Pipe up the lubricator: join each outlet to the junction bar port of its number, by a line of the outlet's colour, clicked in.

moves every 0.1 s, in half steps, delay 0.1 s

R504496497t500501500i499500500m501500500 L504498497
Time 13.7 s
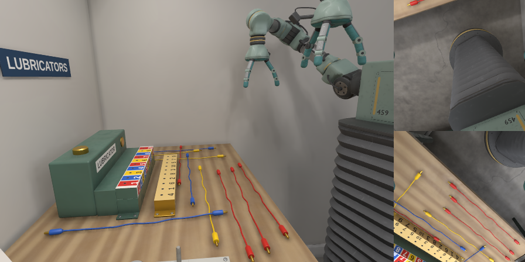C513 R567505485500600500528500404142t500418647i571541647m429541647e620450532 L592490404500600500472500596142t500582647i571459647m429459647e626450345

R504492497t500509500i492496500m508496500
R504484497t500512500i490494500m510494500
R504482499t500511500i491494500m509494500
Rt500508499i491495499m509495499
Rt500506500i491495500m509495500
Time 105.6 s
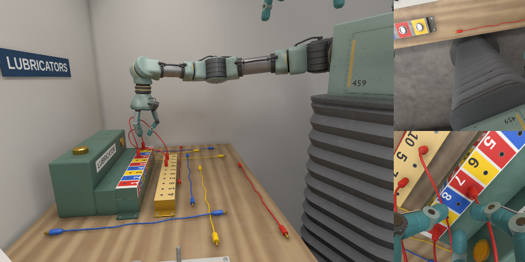C513 R455544465496600499404496474028t500478647i519511647m481511646e527489479 L553464369500600500461500592142t500582647i571459647m429459647e593424314

R582440561511440476500
R588462564511440478500
R590476564512438482500
R588490562512438484500
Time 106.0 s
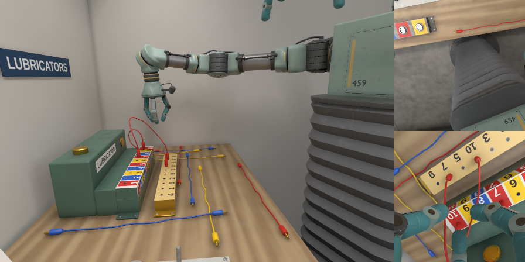C513 R467537474507600505416509446028t500478647i519511647m481511646e530486487 L553464369500600500461500592142t500582647i571459647m429459647e593424314

R586502560514438486500
R583514559516440486500
R579524557520442485500
R572538554522444485500
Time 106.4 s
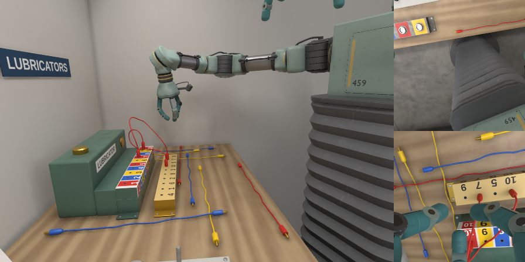C513 R481538485511598517442520421028t500478647i519511647m481511646e538486501 L553464369500600500461500592142t500582647i571459647m429459647e593424314

R562552550526444486500
R550566541531446488500
R541574534537448489500
R532580528541452490500
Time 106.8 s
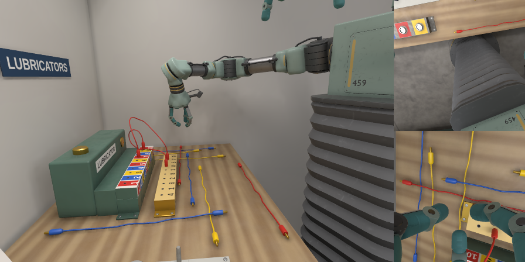C513 R491547494511593536472537411028t500478647i519511647m481511646e545490509 L553464369500600500461500592142t500582647i571459647m429459647e593424314

R523584521544454494500
R516588516544456498500
R510590513544458500500
R508588511543464502500
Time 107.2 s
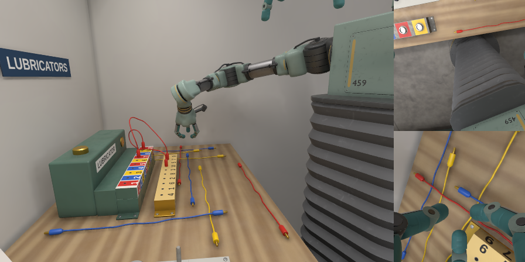C513 R494562498502580560497560420028t500478647i519511647m481511646e546497508 L553464369500600500461500592142t500582647i571459647m429459647e593424314

R505580507537470505500
R505568507527480504500
R503552506517488504500
R503530504508494501500
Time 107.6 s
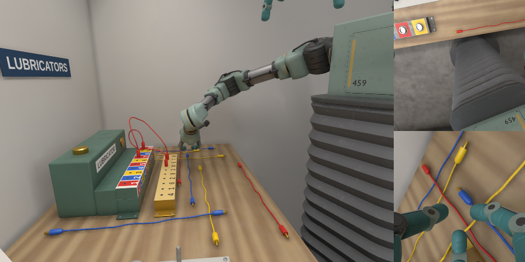C513 R494575500490566574509575434028t500478647i519511647m481511646e545506504 L553464369500600500461500592142t500582647i571459647m429459647e593424314

hold
hold
hold
R500502514500496502500t500501500i500499500
R496510531500494502500t500507497i492495496m508495496
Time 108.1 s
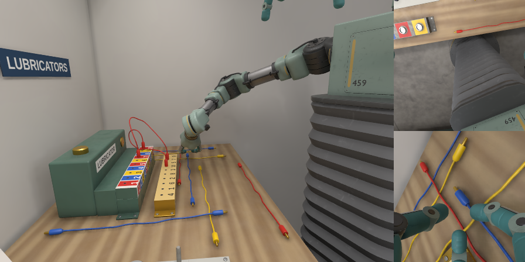C513 R494578501489564576510577436028t500478647i519511647m481511646e545509503 L553464369500600500461500592142t500582647i571459647m429459647e593424314

R493520550500488502500t500503500i498499500m502499500
R492528556500486500500t500508497i490495496m509495496
R493536550500486500500t500498501i502501502m498501502
R497540535
